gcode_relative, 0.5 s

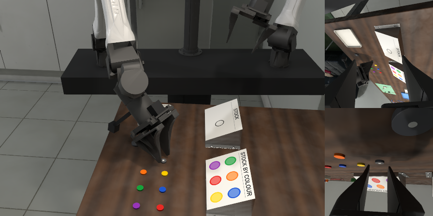R 496 -99 20, 43 59 -69, -81 59 0, 30. L 212 125 191, 34 -39 -85, 29 91 -30, 75. Camera 1092 -85 539, -84 -2 -54, -2 100 -1

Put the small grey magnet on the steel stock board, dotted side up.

T1 G91 G1 X1.6 Y1.2 Z-3.4 A-0.1 B-0.4 C0.0 S30.1
